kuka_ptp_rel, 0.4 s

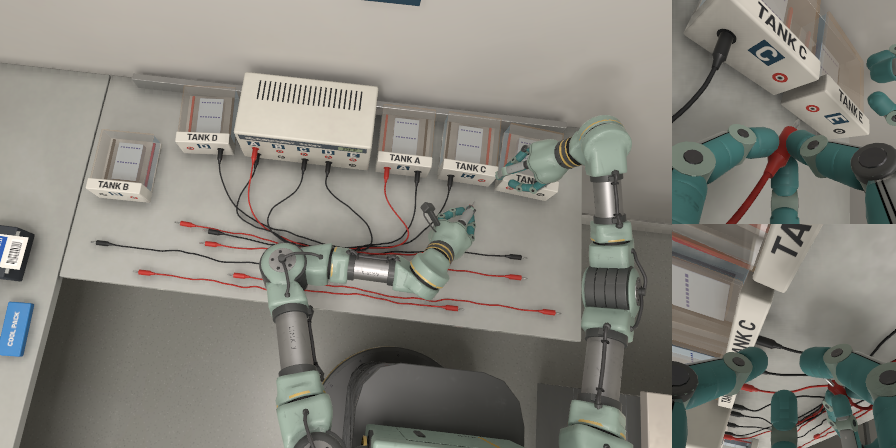R joints 76 16 -37 48 118 -130 -96, 655 -137 146, -1 45 -89, -98 18 10, 25, tips 0 -21 147, 17 10 146, -18 11 147. L joints 70 22 -86 116 40 -81 -87, 567 -56 107, 74 -44 -51, 43 -28 86, 8, tips 0 11 146, 12 -6 146, -11 -5 147. Torso joints 310. Base. Camera 219 205 1242, 25 3 -97, 11 -99 0

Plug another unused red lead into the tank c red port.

R: PTP_REL {A1 0.04, A2 -0.10, A3 -0.07, A4 0.04, A5 -0.05, A6 0.02, A7 0.12}
R: GRIP(25.6)
L: PTP_REL {A1 -0.03, A2 0.19, A3 0.03, A4 0.12, A5 -0.07, A6 0.13, A7 -0.03}
L: GRIP(0.0)
SET_base({forward 10.3, left -99.0, turn_left 12.36})
